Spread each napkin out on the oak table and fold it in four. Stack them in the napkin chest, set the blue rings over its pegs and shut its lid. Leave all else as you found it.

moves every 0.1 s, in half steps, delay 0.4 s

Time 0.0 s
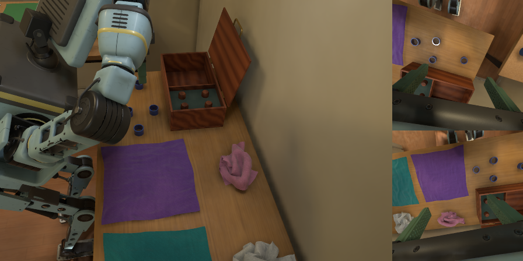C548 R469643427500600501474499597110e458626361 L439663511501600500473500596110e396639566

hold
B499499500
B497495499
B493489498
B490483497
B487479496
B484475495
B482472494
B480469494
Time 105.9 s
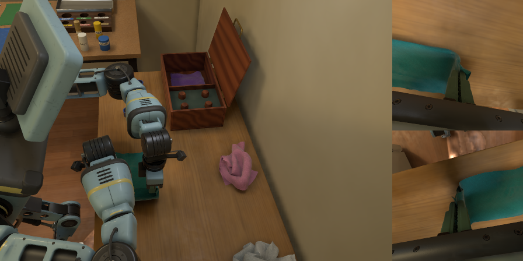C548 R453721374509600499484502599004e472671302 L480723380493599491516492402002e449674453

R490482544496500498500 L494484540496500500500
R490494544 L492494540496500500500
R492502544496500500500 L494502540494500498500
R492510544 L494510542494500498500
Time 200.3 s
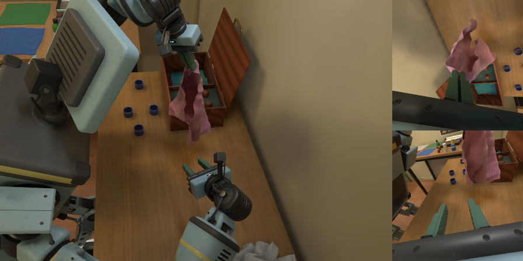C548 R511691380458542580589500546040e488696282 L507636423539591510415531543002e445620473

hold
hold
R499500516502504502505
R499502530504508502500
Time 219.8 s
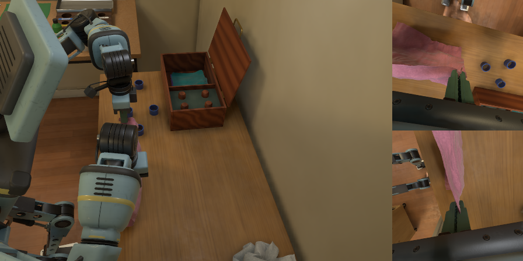C548 R471690357498600508598500518002e458660282 L460690420500600500482500598002e421649485

R544532508 L542532508
R540534508 L542532508
R538534508e505510512 L540534508e515514487
R538534508500498500500 L538536508500500500500e513514489
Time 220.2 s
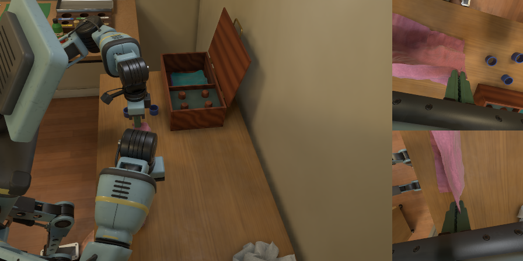C548 R480696359498600508598500517002e460664284 L468696421500600500482500598002e425654483

R538534508 L538536506e515518487
R538536508500500502500 L538536506500500502500e515522487
R536538508 L536536506e517520483
R536538508500500502500 L536538508498500502500e515518485
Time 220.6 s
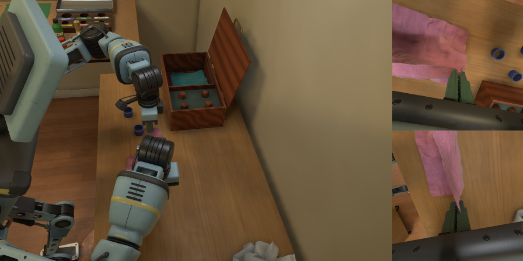C548 R489704361498600508598501518002e462667287 L477704423500600500482500598002e428658481

R536538508 L536538508e513520487
R536536508 L536536506500500500500
R534538506500500502500 L534538506500500502500
R534536506 L536538508
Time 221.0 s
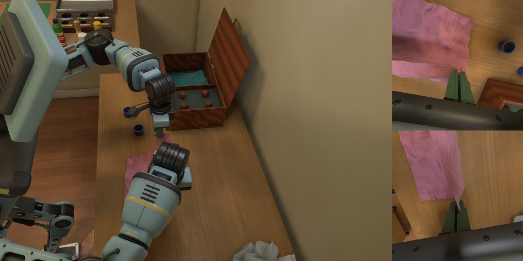C548 R497712362496600508598502518002e464671292 L485712425498600500482500598002e431662478

R536538508500502502500 L536536508
R536536508 L536536506500500500500
R536536508500500502500 L536536506500500502500
R538536508 L538536508
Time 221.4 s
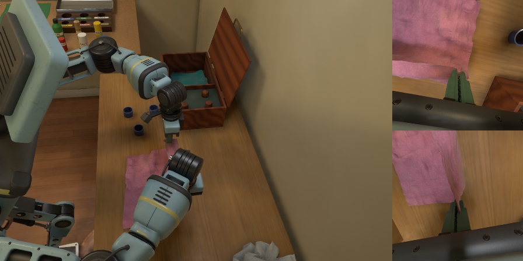C548 R505721364495600508598504518002e465675296 L493721426496600499482500598002e435667473

R538536508 L538536508
R538536508 L538536506
R538534506 L538534506
R534532506 L536530506
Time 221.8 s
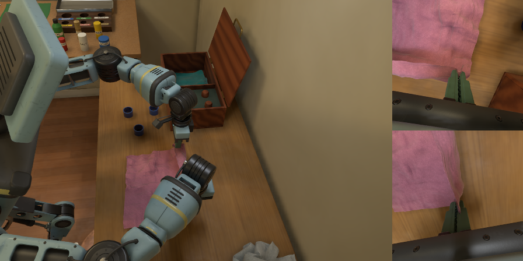C548 R513729365493599508598505518002e467679303 L502729428495600499482500598002e438673467

R532526507 L534528506
R526520507 L528522505
R518516505 L518516503
R510510502 L510508500
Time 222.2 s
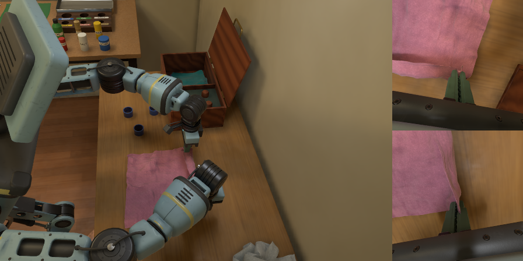C548 R521736367493599508598505518002e467683312 L510736429495600499482500598002e441678458

hold
L500500500
hold
hold
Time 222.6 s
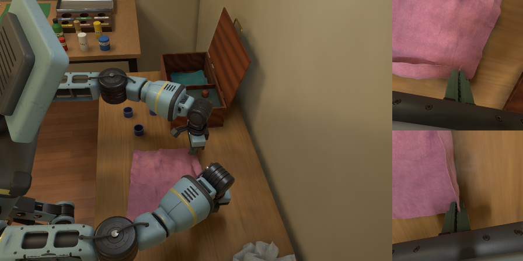C548 R525740368493599508598505518002e467684318 L514740430495600499482500598002e443681450

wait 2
R496498498 L496500500 B502500500
R492500498 L492500500 B504500500
R490502498 L488500497 B506500500
R484502495 L484500497 B508500500
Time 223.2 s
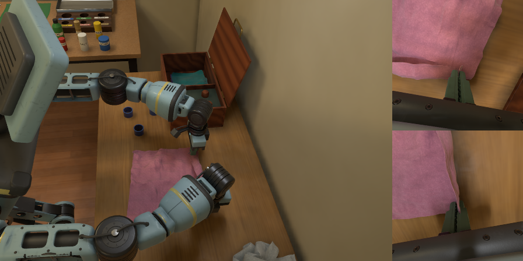C548 R526740368494599508598505518002e467684318 L514740430495600499482500598002e443681450

R478500495 L480500497e493488530 B511500500
R476500495 L476500495 B512500500
R476500497 L474502495 B513500500
R472500495 L472502495 B514500500
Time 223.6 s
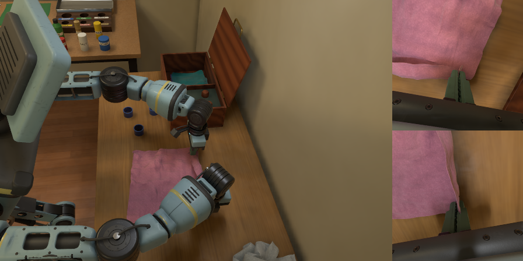C548 R526740367494599508598505518002e469684315 L514740430495600499482500598002e444681456

R470500495 L472498495 B515500500
R470502493 L470500495 B515500500
R472500493 L472500495 B514500500
R474500495 L474500495 B514500500
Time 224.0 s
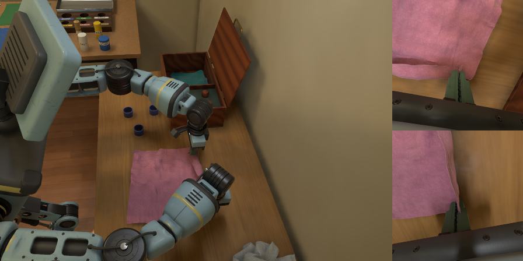C548 R525740368494599508598505518002e475684309 L514740430495600499482500598002e448679464

R476500497 L476500495 B512500500
R480500495 L480500497500500502500 B510500500
R482498497 L482498497 B508500499
R488500497 L488498497 B506500500
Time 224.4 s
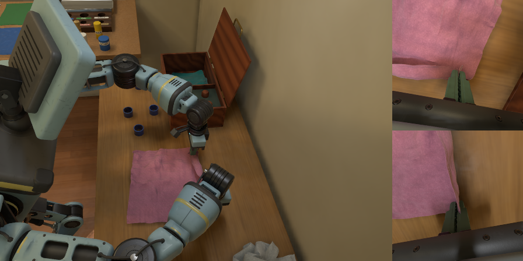C548 R526740368494599508598505518002e481685304 L514740430496600499482500598002e452678471

R494500498 L494500500 B504500500
L496500500
hold
hold
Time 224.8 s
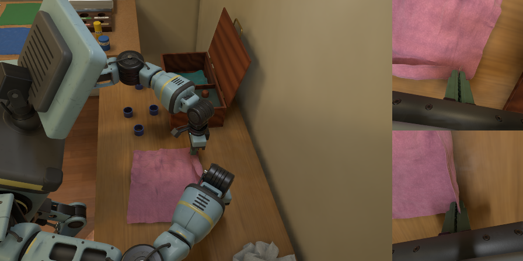C548 R526740367494599508598505518002e484685302 L514740430495600499482500598002e455678474

hold
hold
R500500500500500500528 L500500500500500500528
hold
